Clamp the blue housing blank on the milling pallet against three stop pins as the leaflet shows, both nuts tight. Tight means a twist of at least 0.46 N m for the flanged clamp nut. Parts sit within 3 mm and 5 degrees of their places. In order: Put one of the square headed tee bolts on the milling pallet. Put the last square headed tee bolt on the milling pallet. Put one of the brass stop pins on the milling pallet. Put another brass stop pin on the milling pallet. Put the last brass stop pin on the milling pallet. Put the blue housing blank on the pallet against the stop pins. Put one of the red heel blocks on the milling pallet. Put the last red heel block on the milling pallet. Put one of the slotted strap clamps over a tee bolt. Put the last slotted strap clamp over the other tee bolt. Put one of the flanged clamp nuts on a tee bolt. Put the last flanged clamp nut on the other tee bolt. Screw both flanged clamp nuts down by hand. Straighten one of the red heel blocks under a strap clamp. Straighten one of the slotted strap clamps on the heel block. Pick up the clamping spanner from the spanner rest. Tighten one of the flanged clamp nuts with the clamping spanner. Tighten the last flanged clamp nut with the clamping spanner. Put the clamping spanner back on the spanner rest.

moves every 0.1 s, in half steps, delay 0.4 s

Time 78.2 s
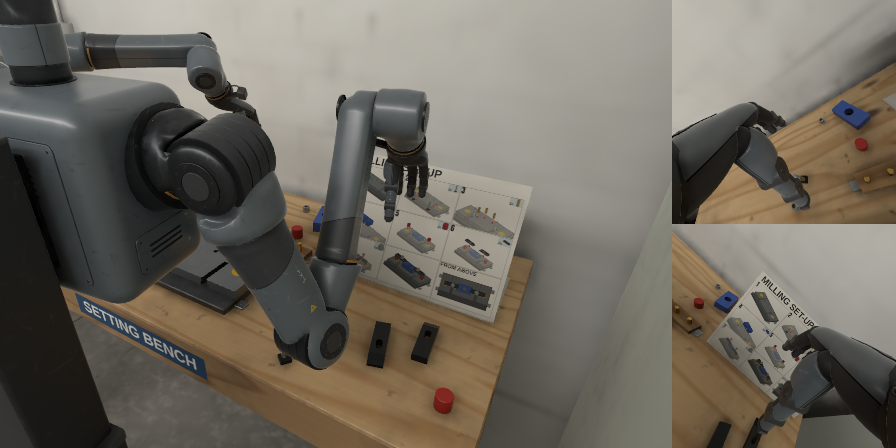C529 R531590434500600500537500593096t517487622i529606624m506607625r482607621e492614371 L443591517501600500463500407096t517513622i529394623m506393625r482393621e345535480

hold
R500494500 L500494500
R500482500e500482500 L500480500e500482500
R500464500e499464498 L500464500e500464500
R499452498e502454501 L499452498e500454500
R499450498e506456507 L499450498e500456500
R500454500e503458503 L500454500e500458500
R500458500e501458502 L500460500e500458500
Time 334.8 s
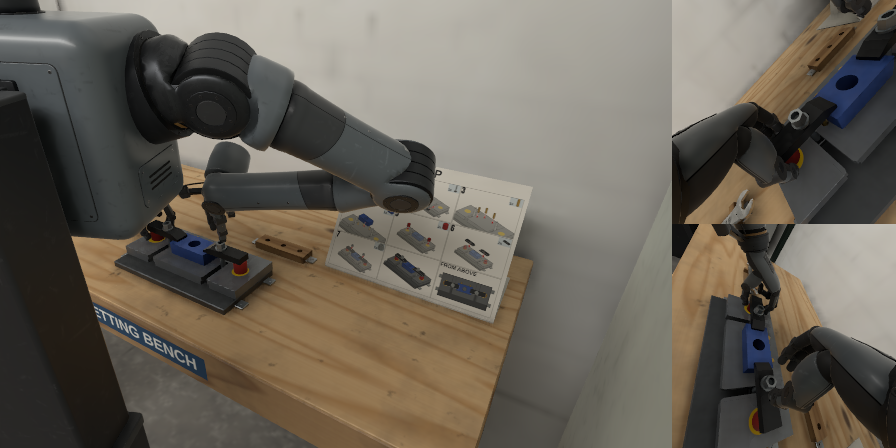C529 R436624464501600501458499591039t517519623i526575625m506574625r487540567e526563400 L387642491501600500431501428033t517478624i526428624m506429624r487460567e299560431

Lt500496499i500501500m500501499
Lt501488498i500502500m500503499r500500498
Lt501486497i500503499m500505498r500500497
Lt500490498i500503499m500504499
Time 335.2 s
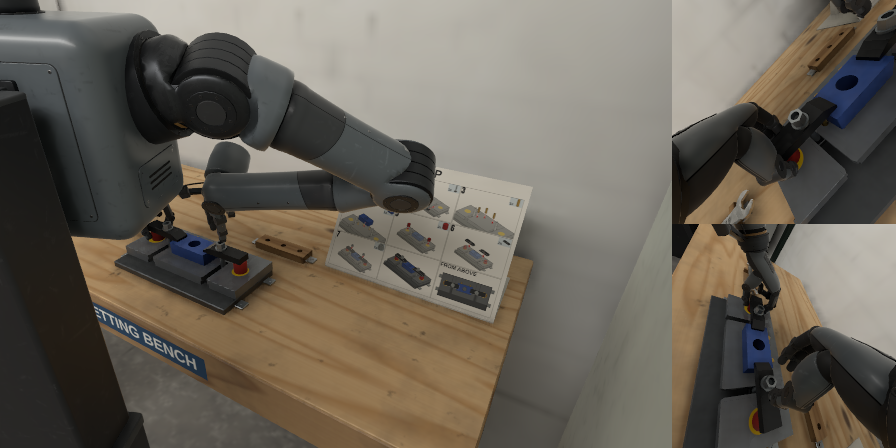C529 R436624464501600501458499591039t517519623i526575625m506574625r487540567e526563400 L387642491501600500431501428027t517477624i525432625m506433625r487460567e299560431

Lt500490498i500505499m500505499r500500497
Lr500500497
Li500505499m500505498
Lt501489498m500505498r500500497
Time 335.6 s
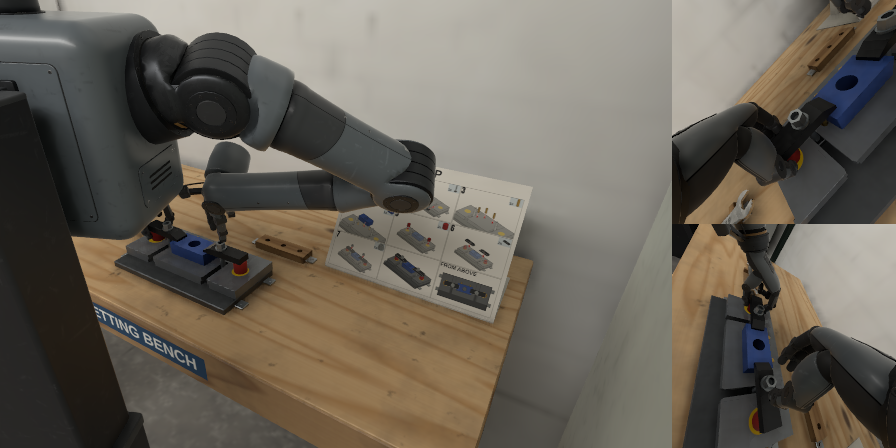C529 R436624464501600501458499591039t517519623i526575625m506574625r487540567e526563400 L387642491501600500431501428025t517474623i525432625m506433624r487460564e298560431

L498500499t501489497
L495500497r500499497
L495500497t501489497i500506498m500506498
L495500497r500499498
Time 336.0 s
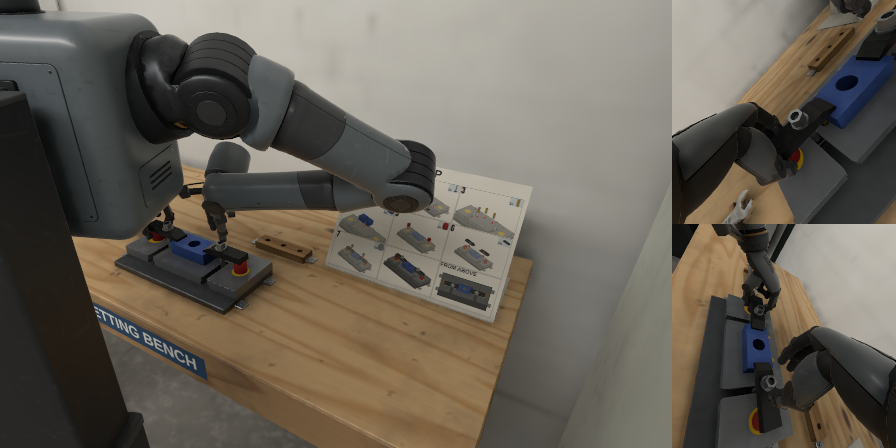C529 R436624464501600501458499591039t517519623i526575625m506574625r487540567e526563400 L387642491501600500431501428024t517474623i525432625m506434624r487460561e298560431

Lt500488497r500499498
Lr500499499
Lr500499499
hold
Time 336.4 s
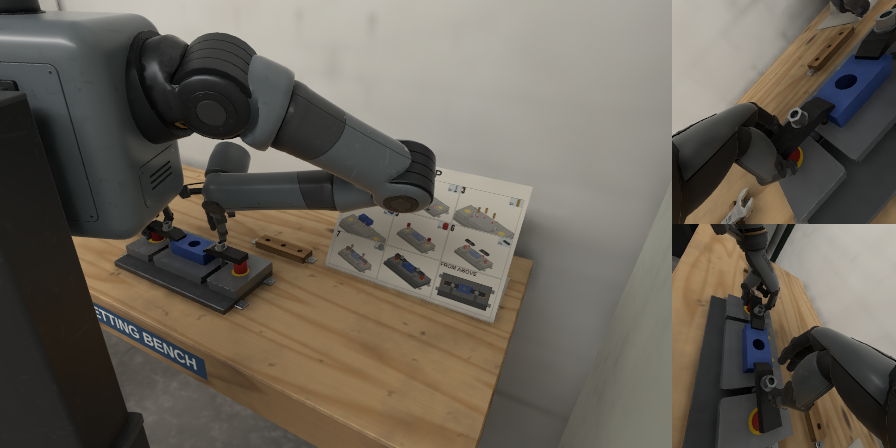C529 R436624464501600501458499591039t517519623i526575625m506574625r487540567e526563400 L387642491501600500431501428024t517474623i525432624m506434624r487459558e298560430

Lt501487497m500507498r500499500
Li500506499
Lt501486497i500507499
hold
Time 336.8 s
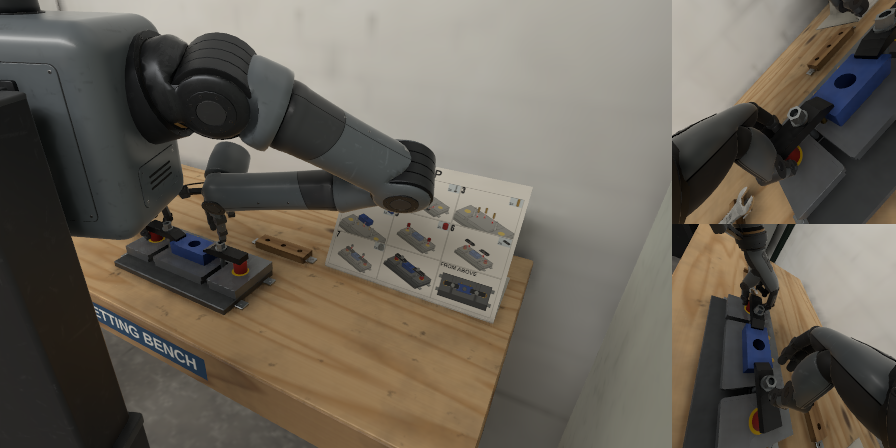C529 R436624464501600501458499591039t517519623i526575625m506574625r487540567e526563400 L386642491501600500431501428024t517474623i525432624m506434624r487458557e298559430

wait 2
Lt501493499i500503499m500504499
Lt500500499i500500499m500501500
L500498500t500501500i500499500m500499500
Lt500501500i500498500m500498500
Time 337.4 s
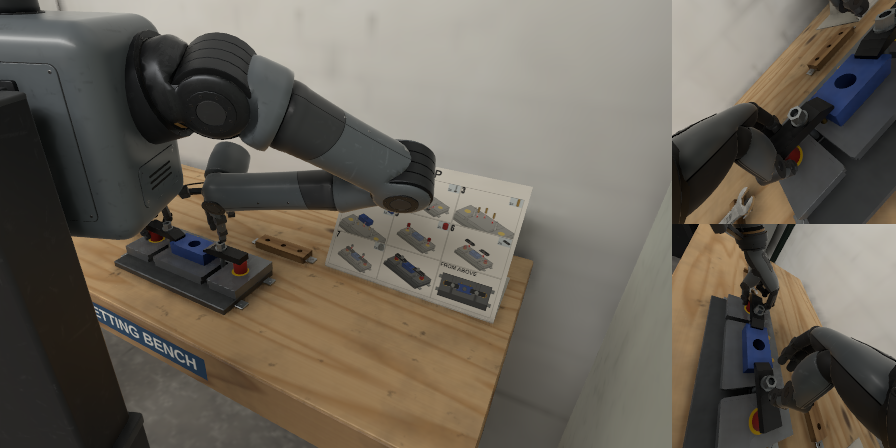C529 R436624464501600501458499591039t517519623i526575625m506574625r487540567e526563400 L386642491501600500431501428024t517474623i525433625m506434624r486457557e298559430

L500500500t500502500i500498500m500497500
Lt500502500i500497500m500497500
Lt500508500i501492500m500491500r500501504
Lt500510500i501490500m500489500r500501505
Lr500501505
Lm500495500r500501505
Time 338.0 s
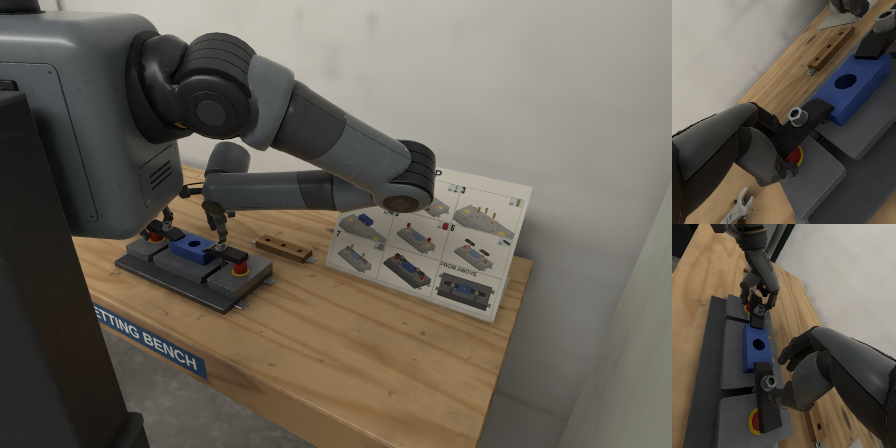C529 R436624464501600501458499591039t517519623i526575625m506574625r487540567e526563400 L386642491501600500431501428030t517477623i526430624m506431625r486457557e298559430

Li500498500r500501505
Lr500501504
hold
hold
